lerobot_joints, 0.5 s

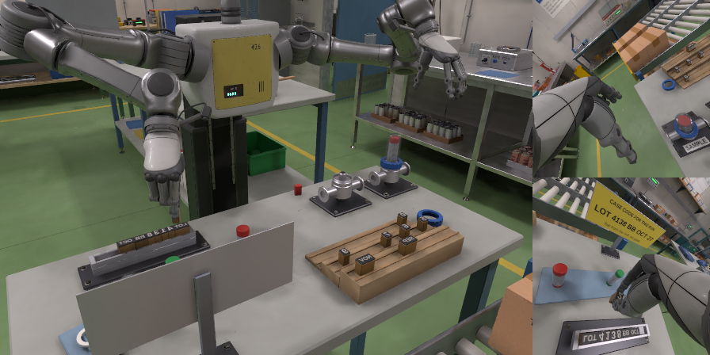R joints 89 95 -105 129 50 -63 97, 578 -439 141, 0 0 -100, 88 -48 0, 5, tips 16 36 134, 18 65 135, 7 48 68, -11 46 60. L joints 51 67 -22 127 65 -99 57, 598 311 273, 0 0 -100, -100 0 0, 104, tips 9 10 133, 25 -112 135, 7 -113 135, -11 -113 131. Torso joints 692. Base. Camera 1262 -680 548, -75 50 -44, 56 83 -1
{"right_j1.pos": 89.0, "right_j2.pos": 94.8, "right_j3.pos": -105.0, "right_j4.pos": 129.2, "right_j5.pos": 49.6, "right_j6.pos": -62.6, "right_j7.pos": 96.7, "right_grip.pos": 5, "right_thumb_x.pos": 16.2, "right_thumb_y.pos": 35.6, "right_thumb_z.pos": 133.5, "right_index_x.pos": 17.5, "right_index_y.pos": 64.7, "right_index_z.pos": 135.0, "right_middle_x.pos": 7.3, "right_middle_y.pos": 48.4, "right_middle_z.pos": 67.6, "right_ring_x.pos": -10.7, "right_ring_y.pos": 46.5, "right_ring_z.pos": 60.1, "left_j1.pos": 51.1, "left_j2.pos": 67.5, "left_j3.pos": -22.0, "left_j4.pos": 127.5, "left_j5.pos": 65.2, "left_j6.pos": -98.9, "left_j7.pos": 56.9, "left_grip.pos": 100, "left_thumb_x.pos": 8.8, "left_thumb_y.pos": 9.9, "left_thumb_z.pos": 133.1, "left_index_x.pos": 24.9, "left_index_y.pos": -112.5, "left_index_z.pos": 134.8, "left_middle_x.pos": 6.5, "left_middle_y.pos": -112.6, "left_middle_z.pos": 135.3, "left_ring_x.pos": -11.3, "left_ring_y.pos": -113.2, "left_ring_z.pos": 131.3, "t1.pos": 692.4, "forward.pos": 0.0, "left.pos": 0.0, "turn_left.pos": 0.0}

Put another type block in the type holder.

{"right_j1.pos": 83.8, "right_j2.pos": 111.4, "right_j3.pos": -106.1, "right_j4.pos": 124.4, "right_j5.pos": 58.4, "right_j6.pos": -36.6, "right_j7.pos": 58.9, "right_grip.pos": 0, "right_thumb_x.pos": 16.9, "right_thumb_y.pos": 48.0, "right_thumb_z.pos": 129.9, "right_index_x.pos": 19.0, "right_index_y.pos": 53.0, "right_index_z.pos": 131.1, "right_middle_x.pos": 7.3, "right_middle_y.pos": 48.4, "right_middle_z.pos": 67.6, "right_ring_x.pos": -10.7, "right_ring_y.pos": 45.8, "right_ring_z.pos": 60.2, "left_j1.pos": 51.2, "left_j2.pos": 67.4, "left_j3.pos": -22.2, "left_j4.pos": 127.3, "left_j5.pos": 65.0, "left_j6.pos": -98.9, "left_j7.pos": 56.9, "left_grip.pos": 100, "left_thumb_x.pos": 8.8, "left_thumb_y.pos": 9.9, "left_thumb_z.pos": 133.1, "left_index_x.pos": 24.9, "left_index_y.pos": -112.5, "left_index_z.pos": 134.8, "left_middle_x.pos": 6.5, "left_middle_y.pos": -112.6, "left_middle_z.pos": 135.3, "left_ring_x.pos": -11.3, "left_ring_y.pos": -113.2, "left_ring_z.pos": 131.3, "t1.pos": 692.4, "forward.pos": 0.0, "left.pos": 0.1, "turn_left.pos": 0.0}
